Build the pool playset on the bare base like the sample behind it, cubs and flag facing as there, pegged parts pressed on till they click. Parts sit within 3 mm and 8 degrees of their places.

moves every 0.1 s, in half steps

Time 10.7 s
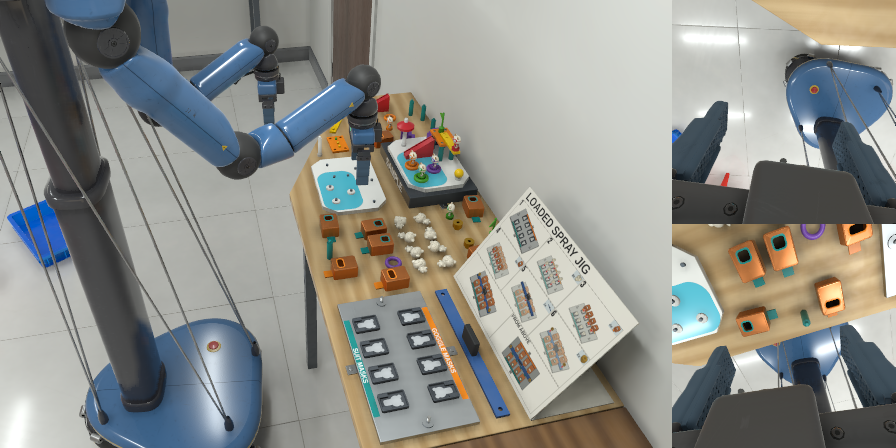C540 R516712549500600500508500400094e451673507 L455721623500600500508500400094e391688583

hold
R502498496 L500500496
R505498488 L503502492500502500500
R514498463 L512510477500504498500
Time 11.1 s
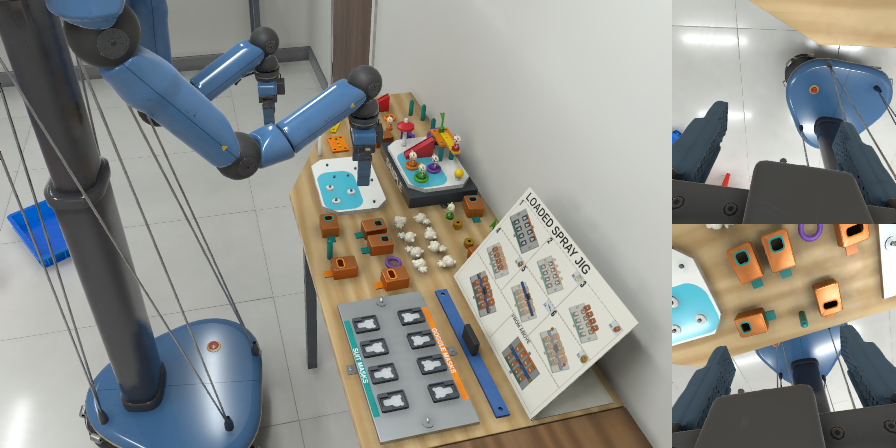C540 R517711547500600500508500400094e451673507 L456721622501600500507500400094e391688583

R525500432 L523522454500508498500
R532500405500502500500 L534532429500512498500
R535500383 L544536412500516496460
R530500372 L549538401499518494460
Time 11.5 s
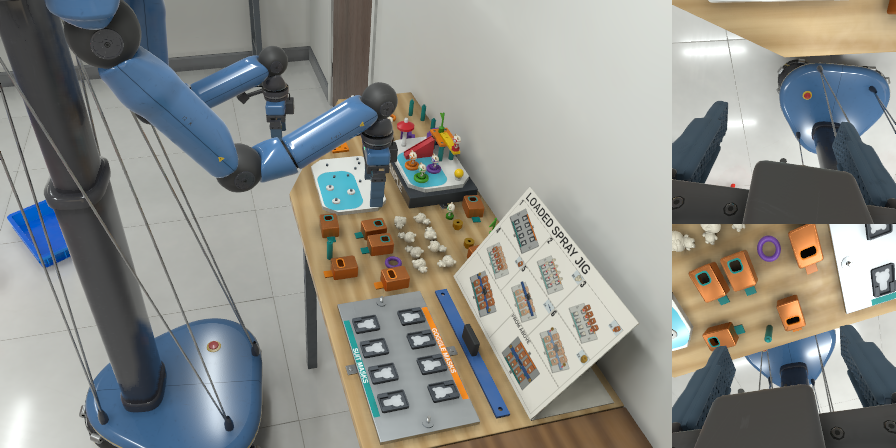C540 R524711525500600500507500400094e452675499 L464729606503600501497501400094e387687584

R522500372500502500500 L551538397499518494460
R509504374 L551538397499518494500
R499508379498502500500 L551540397497520494460
R486518382 L551540397497520494462
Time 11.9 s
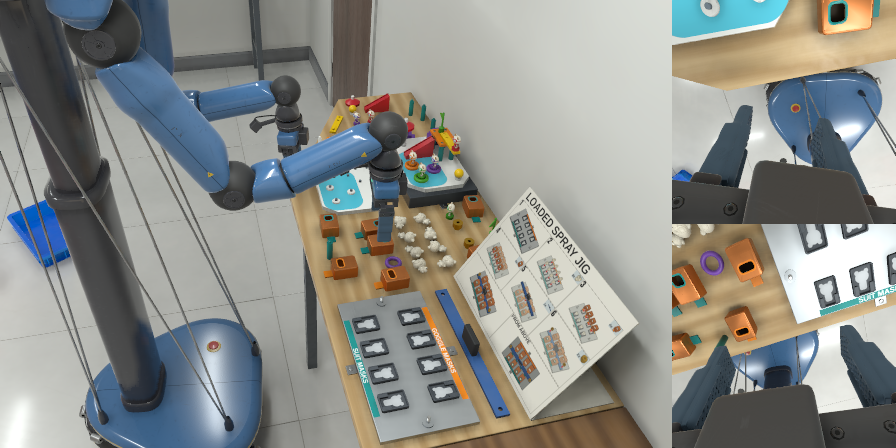C540 R525713497500600500506500400094e451677488 L475738583507600500483501402054e391688588

R476530383 L553538395497518494500
R466536386500502500500 L553538395496518496500
R456538389 L551538395496518496500
R443538391498502500500 L551538395497518494500
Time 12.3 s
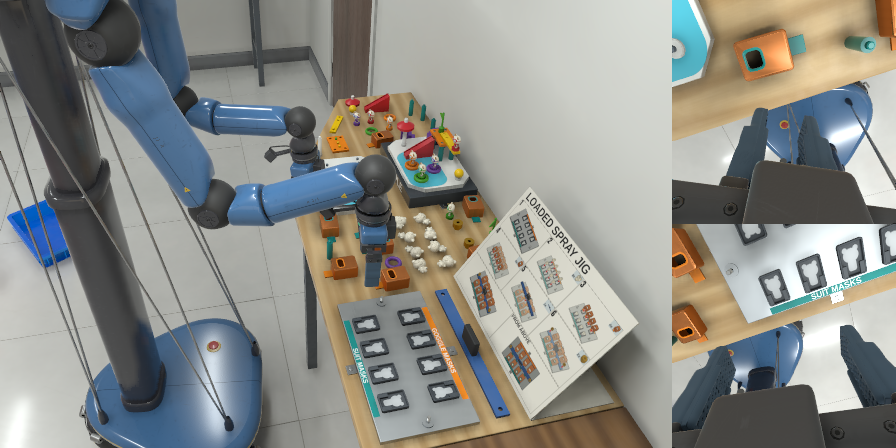C540 R519720475500600501505501400094e442682479 L485745563509600498471500404029e403688587

R433538394498502500500 L551538399497518494500
R422538399 L546534410496518496500
R414538402498502500500 L538530426496514496500
R413536412 L526522448498510498500
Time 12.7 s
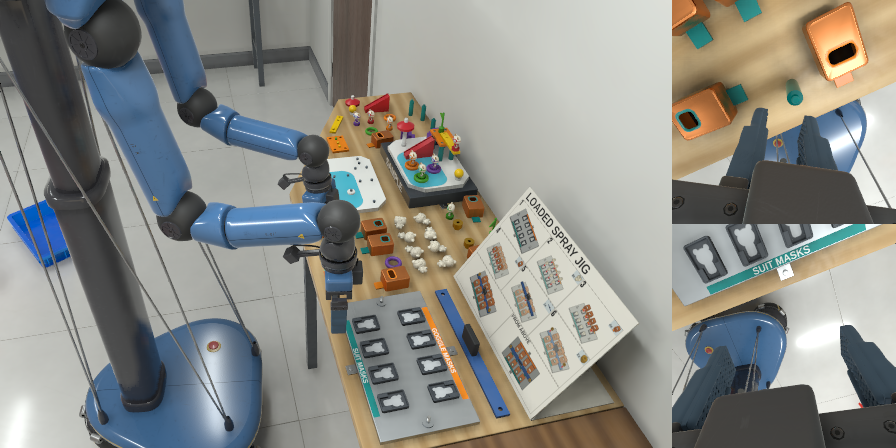C540 R500729450500600500504500400094e427686475 L496754542512599495458500409029e416686580

R419534429 L515512473
R441524453 L507504491498502498500
R468514476
R487506491
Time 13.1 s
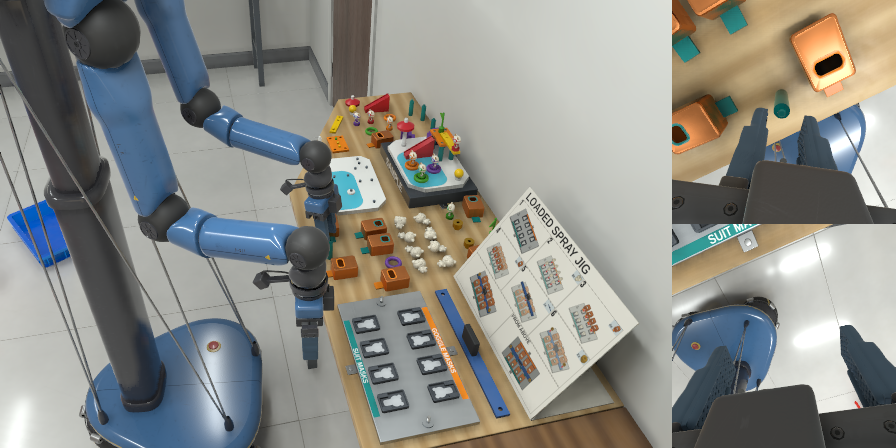C540 R489734441500600500504500400094e418687476 L497755539513599494457500410029e419686578

hold
hold
R502500500500502500500
hold
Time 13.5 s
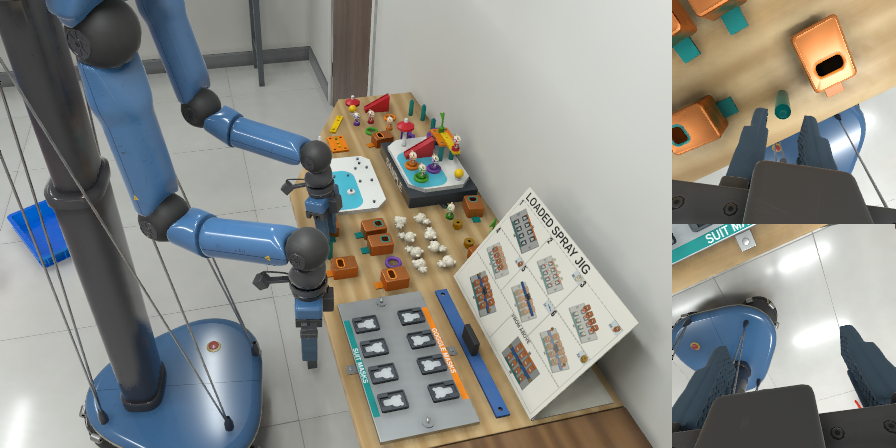C540 R489734440500600500503500400094e418687476 L497755539513599494457500410029e419686578

R500498500
L500502500
L500506500
L502518500
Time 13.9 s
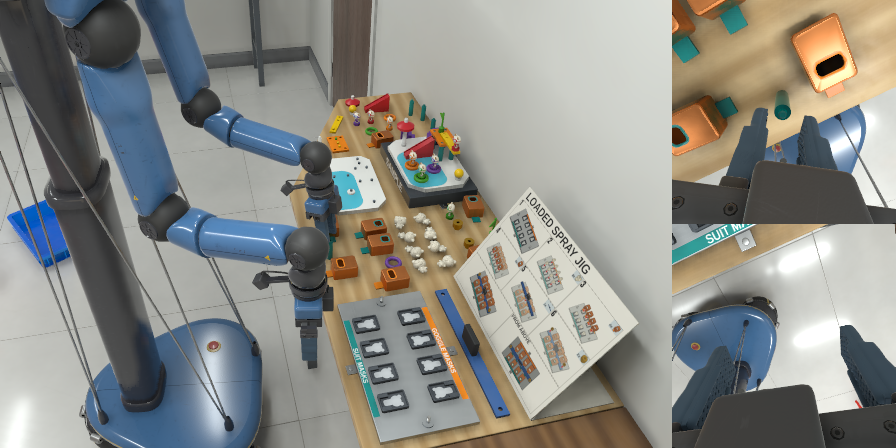C540 R489734440500600500503500400094e418687476 L497756539513599494457500410029e419685578

L506534499
L508544499
L506544499
L502534498
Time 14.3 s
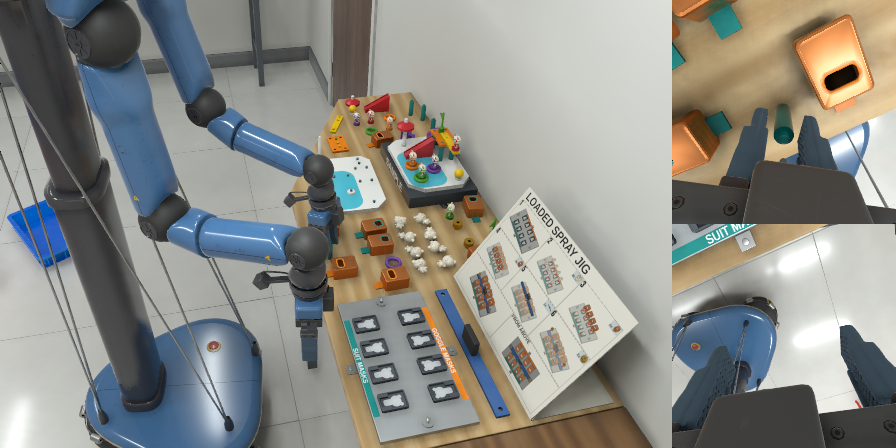C540 R489734440500600500503500400094e418687476 L498766539512599494457500410029e422685577

L502520498
hold
L500502500
L500500500500500500471
hold
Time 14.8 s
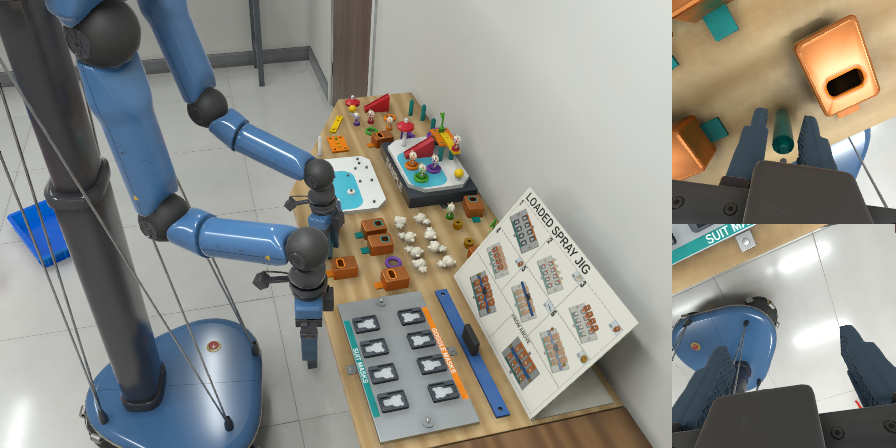C540 R489734440500600500503500400094e418687476 L499768539513599494457500410029e423684576

hold
hold
hold
hold
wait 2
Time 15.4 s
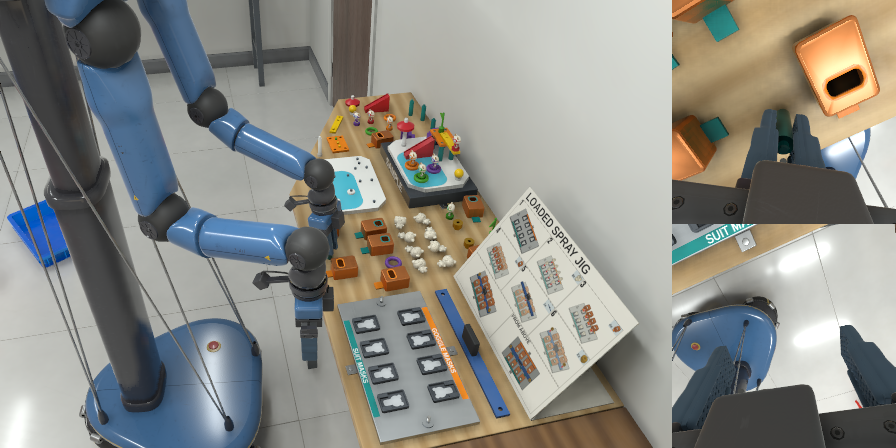C540 R489734440500600500503500400094e418687476 L499768539513599494457500410015e423684576

L500494500
L500484502
L501464510
L506444523500498500500
